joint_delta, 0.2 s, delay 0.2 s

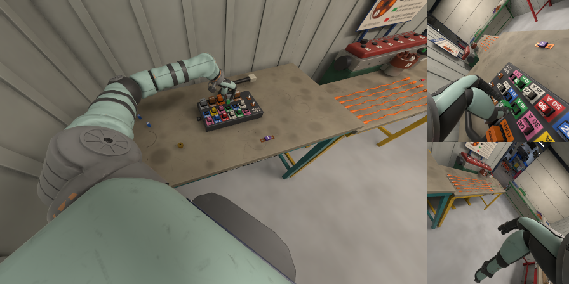R joints 54 132 -43 120 -99 70 -154, 356 -472 358, 0 0 -100, 91 -42 0, 81, tips 13 -10 103, 18 89 104, 3 90 105. L joints 47 64 -43 86 100 -62 3, 552 303 97, 0 0 -100, -79 61 0, 5, tips 13 -25 104, 13 -48 106, 5 -38 53. Torso joints 319. Base. Camera 79 42 556, 43 33 -84, 57 -82 -3

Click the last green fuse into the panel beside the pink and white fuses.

L490483498484492512469495t503486496i502514495m500500500 B500500500
